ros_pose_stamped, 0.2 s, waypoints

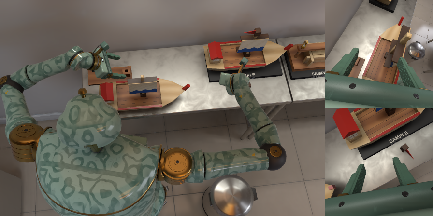R 508 -429 1046, 55 -5 -84, -4 -100 3, 56. L 455 39 1096, 32 -64 -70, -90 -44 0, 80. Base. Camera -173 -206 2342, 36 3 -93, 15 -99 2
right_pose: {position: {x: 0.5077, y: -0.4287, z: 1.0456}, orientation: {x: 0.958, y: -0.012, z: 0.285, w: 0.022}}
right_gripper: {position: 0.0564}
left_pose: {position: {x: 0.4546, y: 0.0392, z: 1.0960}, orientation: {x: 0.783, y: -0.487, z: 0.329, w: 0.204}}
left_gripper: {position: 0.0802}
base: {forward: 0.0000, left: 0.0000, turn_left: 0.000}

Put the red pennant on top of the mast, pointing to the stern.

right_pose: {position: {x: 0.5213, y: -0.4701, z: 1.0142}, orientation: {x: 0.958, y: 0.054, z: 0.281, w: -0.002}}
right_gripper: {position: 0.0524}
left_pose: {position: {x: 0.4766, y: 0.0860, z: 1.0896}, orientation: {x: 0.804, y: -0.452, z: 0.337, w: 0.190}}
base: {forward: 0.0000, left: -0.0001, turn_left: 0.000}
